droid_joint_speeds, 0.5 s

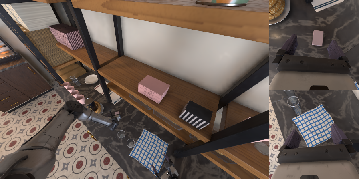R joints -22 1 -5 117 44 -62 108, 333 -95 199, 46 66 -59, 88 -45 17, 94. L joints 54 44 -118 84 5 -68 -42, 477 405 111, 56 52 -65, 67 -74 -1, 94. Torso joints 708. Base. Head 29 49. Camera 229 37 955, 58 32 -75, 48 -88 0

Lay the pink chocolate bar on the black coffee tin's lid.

[0.00, 0.00, 0.00, 0.00, 0.00, 0.00, 0.00, 0.00, -0.04, -0.14, 0.04, -0.14, 0.08, 0.01, -0.03, 0.00, 0.000, 0.000, 0.000, 0.000, 0.00, 0.00]
